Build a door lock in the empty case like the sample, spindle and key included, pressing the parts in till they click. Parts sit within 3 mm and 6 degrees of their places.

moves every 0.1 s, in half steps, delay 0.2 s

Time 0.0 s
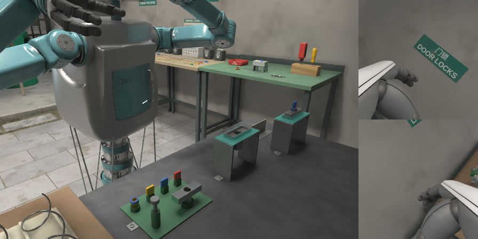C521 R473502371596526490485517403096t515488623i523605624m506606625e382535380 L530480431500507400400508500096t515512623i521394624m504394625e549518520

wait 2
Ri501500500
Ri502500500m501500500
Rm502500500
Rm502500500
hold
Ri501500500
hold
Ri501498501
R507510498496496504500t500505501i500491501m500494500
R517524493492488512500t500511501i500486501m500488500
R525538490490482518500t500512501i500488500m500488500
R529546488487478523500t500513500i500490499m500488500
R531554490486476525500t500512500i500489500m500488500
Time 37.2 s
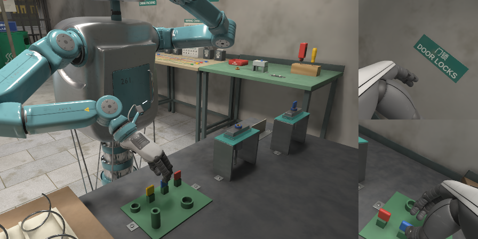C521 R493603397529594516567492426020t515530624i524564625m506565625e394555382 L530479431500507400400508500096t515512623i521394624m504394625e549518520

Rt500498501
Rt500499501
R500500500t500501501i500498501m500496500
Rt500505500i500496500m500494499
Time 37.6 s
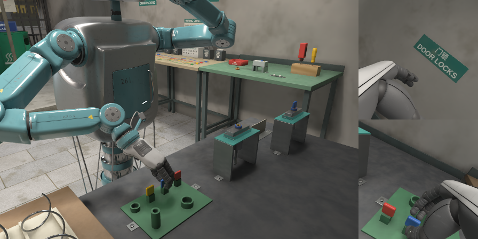C521 R493607398529594516567492426021t515529624i524564625m506565626e394556383 L530479431500507400400508500096t515512623i521394624m504394625e549518520

Ri500495500m500494500
Rt500505500i500494500m500494500
Rt500504500i500495500m500495500
Rt500504500i500494500m500494500
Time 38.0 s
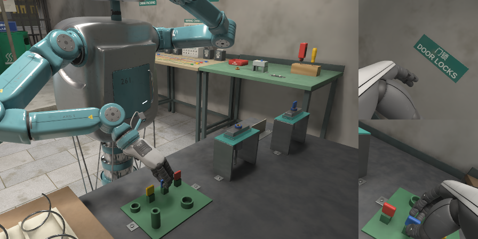C521 R493607398529594516567492426010t515534624i524560626m506559626e394556383 L530479431500507400400508500096t515512623i521394624m504394625e549518520

Rt500505500i500494500m500494500
Rt499500500i500494500m500499500
Rt501509497i499496498m499496497
Rt502520492i498492496m499492495
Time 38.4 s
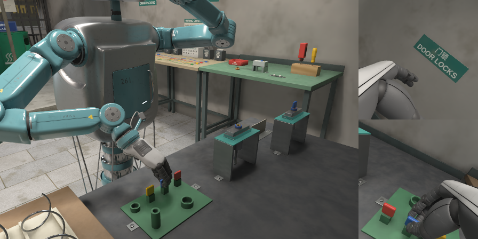C521 R493607398529594516567492426004t515536625i524555626m507554626e394556383 L530479431500507400400508500096t515512623i521394624m504394625e549518520

Rt503528488i497490494m499488493
Rt503526489
Ri497488495m499487494
hold
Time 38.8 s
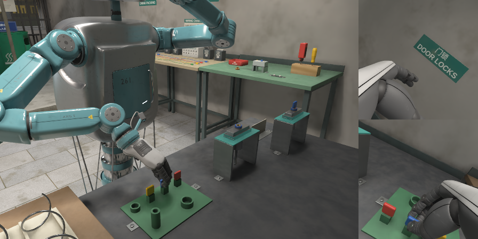C521 R493607398529594516567492426001t515538624i524554625m507554625e394556383 L530480431500507400400508500096t515512623i521394624m504394625e549518520

hold
R500486500
R500468500
R501450501
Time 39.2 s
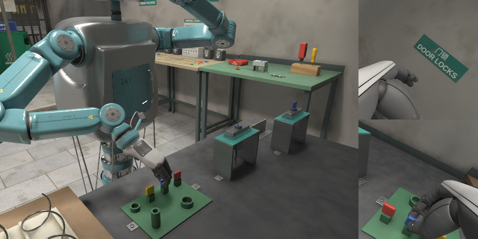C521 R493606398529594516567492426001t516538624i523554625m508554626e394556383 L530480431500507400400508500096t515512623i521394624m504394625e549518520

R506440502
R520432510
R538428520e555502490
R556432534e583516494
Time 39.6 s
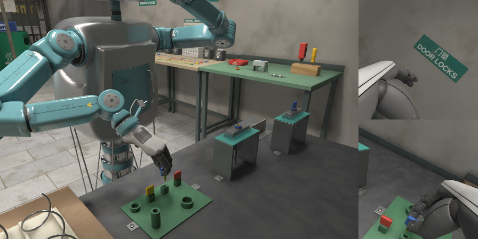C521 R494596398529594516567492426001t516538624i523554625m508553626e395553381 L530479431500507400400508500096t515512623i521394624m504394625e549518520

R568438541e603522501
R573440544
R575440542
R576440544
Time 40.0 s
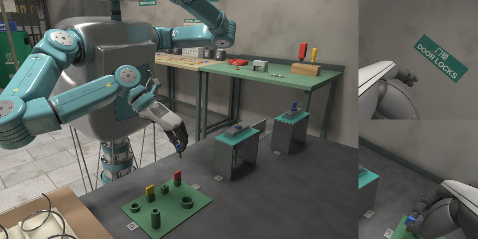C521 R508580407529594516567492426001t516538624i523554625m508553626e417557381 L530479431500507400400508500096t515512623i521394624m504394625e549518520

R575444545499498499500
R578452548m497487492
R582464549e600480535
R587478550e593480543
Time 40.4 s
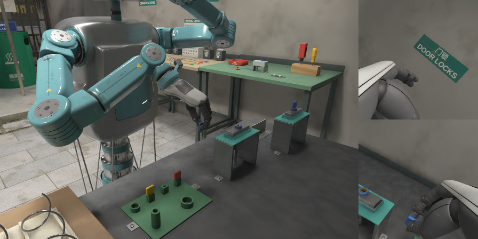C521 R522570415529594516567492426001t516538624i523554625m508553626e435557384 L530480431500507400400508500096t515512623i521394624m504394625e549518520

R587490550e584486547
R576498546e568490547
R565504539e554492542
R548508527
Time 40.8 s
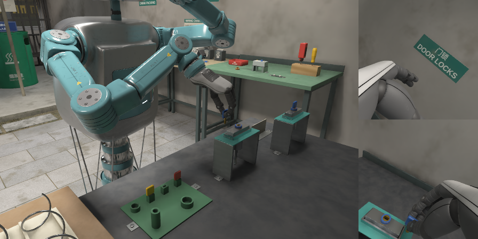C521 R542566427529594516567492427001t516538624i523554625m507553625e458552395 L530480431500507400400508500096t515512623i521394624m504394625e549518520

R534510519
R518508510
hold
hold
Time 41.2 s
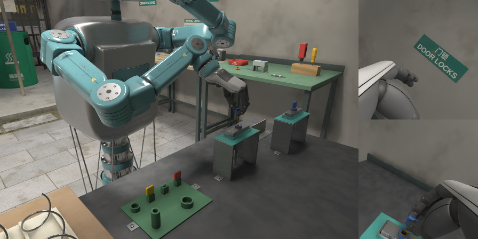C521 R550567431529594516567491427001t516538624i523554625m507553625e464552401 L530480431500507400400508500096t515512623i521394624m504394625e549518520

hold
R500508500501498499500
R500516500503496500500
R499520499
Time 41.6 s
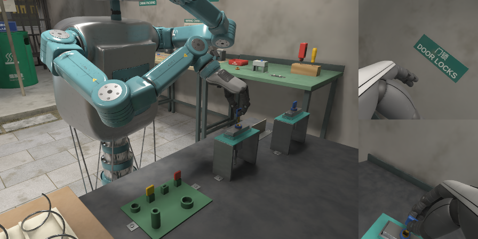C521 R550568431530594516567491427001t516538624i523554625m507553625e464552401 L530479431500507400400508500096t515512623i521394624m504394625e549518520

R501520499
R500522500
R500524500
R500526500
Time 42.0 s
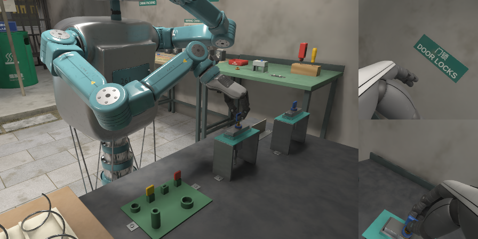C521 R550572431529594517569492428001t516538624i523554625m507553625e463554400 L530480431500507400400508500096t515512623i521394624m504394625e549518520

R500526500
R499522501
R499514501
hold
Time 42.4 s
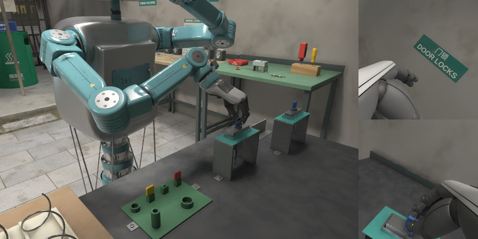C521 R550575431530594517568491428001t516538624i523554625m507553625e461556401 L530479431500507400400508500096t515512623i521394624m504394625e549518520

hold
R500510500500494503500
R500506500500488503500t501519493i498491497m499491496
R500504500500490500500t500507498i500497499m499497499
R500504500500496500500t500499500i500500499m500501500
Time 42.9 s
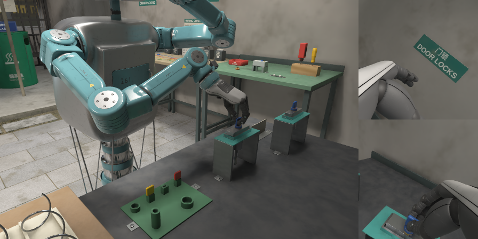C521 R550575431529594518571492430001t516538624i523555626m507553625e461556400 L530480431500507400400508500096t515512623i521394624m504394625e549518520

Rt500499500i500501500m500501500
Rt500498500i499501500m500502500
Rt500498500i499502500m500502500
Rt499495500i500506500m500507500
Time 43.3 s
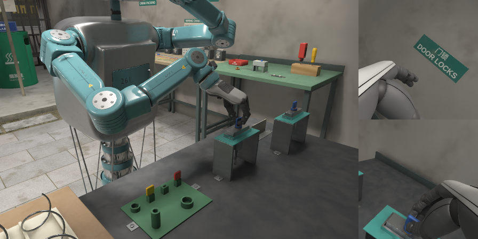C521 R550575431529594519573492432005t516536624i524557626m507555625e460556400 L530480431500507400400508500096t515512623i521394624m504394625e549518520

Rt499492500i500509500m500510500
Rt499494500i501507500m500508500
hold
R500500500
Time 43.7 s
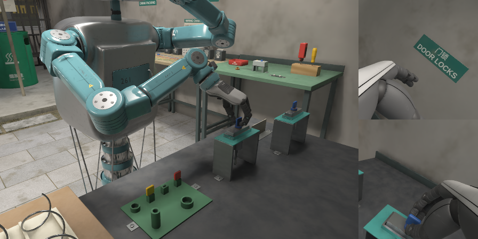C521 R550576431528594519573492432020t515529624i523565626m507564625e460556400 L530479431500507400400508500096t515512623i521394624m504394625e549518520

hold
R500498500t500498500i500502500m499502500
R499482499t500493500i500507500m499508500
R496464499t500487500i500513500m500513500e507478493
R482450503t500488500m500512500e503472487
R466442502
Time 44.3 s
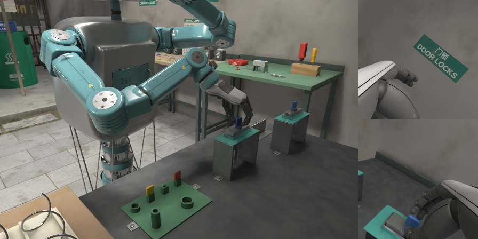C521 R550573431529594519573492432030t515525624i524570626m506570625e461554399 L530480431500507400400508500096t515512623i521394624m504394625e549518520

R447444506
R435450509
R443462510
R459474507
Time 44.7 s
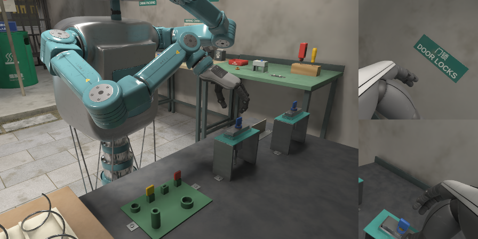C521 R543563432529594519573492432049t515515624i524579626m506579625e460551396 L530479431500507400400508500096t515512623i521394624m504394625e549518520

R480488504
hold
R500500500
hold
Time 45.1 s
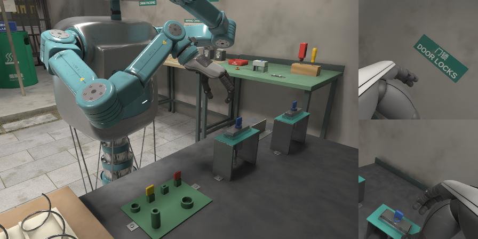C521 R534557433529594519573492432050t515514624i524579626m506579625e458550394 L530479431500507400400508500096t515512623i521394624m504394625e549518520

hold
hold
hold
hold
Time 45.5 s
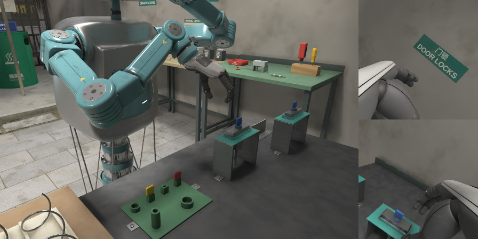C521 R534557433529594519573492432050t515514624i524579626m506579625e458550394 L530479431500507400400508500096t515512623i521394624m504394625e549518520

hold
hold
hold
hold
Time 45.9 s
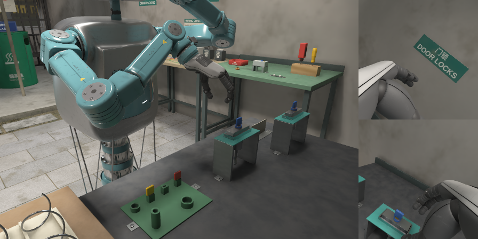C521 R534557433529594519573492432050t515514624i524579626m506579625e458550394 L530479431500507400400508500096t515512623i521394624m504394625e549518520

done
